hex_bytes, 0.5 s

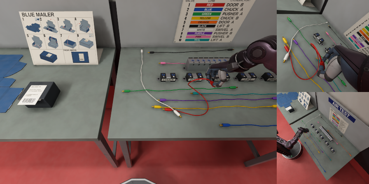R 297 386 366, -4 98 -21, -28 19 94, 5, tips 14 25 91, 15 47 93, 5 38 53, -9 36 46, -19 35 42. Base. Head 0 50. Camera 534, 0 77 64, 100 0 0

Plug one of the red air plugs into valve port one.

D14A7B819807AFA60AFFF80680B7F58097F27F3800800800800800800800800800800800800800800
